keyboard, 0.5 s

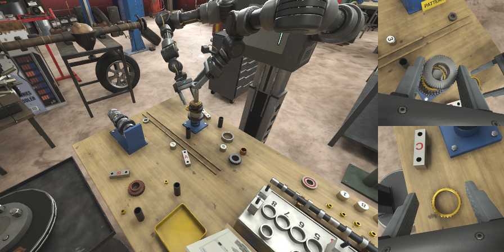R 8 560 849, 40 75 -53, -80 0 -60, 67. L 36 371 699, -65 76 -2, -3 0 100, 45. Base. Camera 618, 0 67 75, 100 0 0

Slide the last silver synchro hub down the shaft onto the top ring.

L> f29 w1 x12
